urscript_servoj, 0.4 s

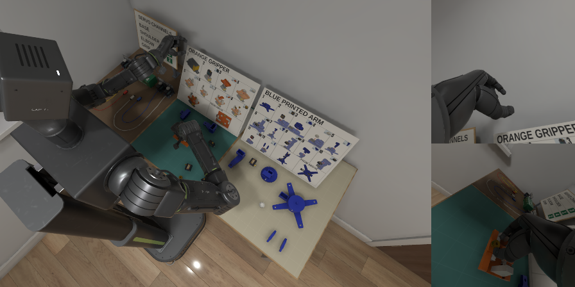R joints 27 29 -64 112 47 -61 -17, 347 24 94, 1 1 -100, 14 99 1, 11, tips 13 23 104, 13 56 105, 6 36 62, -9 34 55, -19 34 49. L joints 26 34 -32 124 -16 -54 75, 586 141 391, 79 -30 -54, -61 -27 -74, 17, tips 12 -19 105, 13 -60 106, 5 -36 62, -9 -34 55, -18 -33 50. Torso joints 843. Base. Camera 80 -445 1049, 32 29 -90, 61 -79 -4
servoj([0.4778, 0.5077, -1.1196, 1.9614, 0.8231, -1.0588, -0.3028]) # right
rq_move(221) # right
set_thumb([0.013, 0.023, 0.104]) # right
set_index([0.013, 0.056, 0.105]) # right
set_middle([0.006, 0.036, 0.062]) # right
set_ring([-0.009, 0.034, 0.055]) # right
set_little([-0.019, 0.034, 0.049]) # right
servoj([0.4615, 0.5959, -0.5557, 2.1685, -0.2715, -0.9362, 1.3114]) # left
rq_move(202) # left
set_thumb([0.012, -0.019, 0.105]) # left
set_index([0.013, -0.060, 0.106]) # left
set_middle([0.005, -0.036, 0.062]) # left
set_ring([-0.009, -0.034, 0.055]) # left
set_little([-0.018, -0.033, 0.050]) # left
set_torso([0.843])
set_base([0.000, 0.000, 0.0000])

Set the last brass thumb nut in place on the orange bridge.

servoj([0.4595, 0.6300, -0.9457, 2.1739, 0.7602, -1.0389, -0.1089]) # right
set_middle([0.005, 0.036, 0.061]) # right
set_little([-0.018, 0.034, 0.049]) # right
servoj([0.4758, 0.6764, -0.6187, 2.2087, -0.1532, -0.9703, 1.2082]) # left
rq_move(200) # left
set_thumb([0.013, -0.018, 0.105]) # left
set_index([0.013, -0.061, 0.106]) # left
set_middle([0.005, -0.037, 0.061]) # left
set_little([-0.018, -0.033, 0.049]) # left
set_base([0.000, 0.000, -0.0001])
